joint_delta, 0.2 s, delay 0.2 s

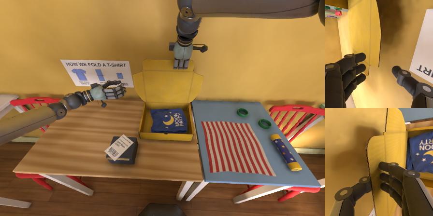R joints 129 8 -124 75 -60 18 -21, 722 -64 342, 49 1 -87, -87 1 -49, 2, tips 0 -11 144, 23 8 147, 0 9 146, -23 9 146. L joints 65 66 -88 87 16 37 -11, 684 250 231, 56 -83 1, 83 56 0, 50, tips 0 34 145, 23 -33 146, 0 -33 147, -23 -33 146. Torso joints 685. Base. Head 2 46. Camera 136 5 633, 69 2 -72, 3 -100 0

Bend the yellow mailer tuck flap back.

R510526509578515417543498t500508496i500495498m500495498r500497499 L500500500500500500500501t500501500i500500501m500500500r500500500 B500500500 E500500
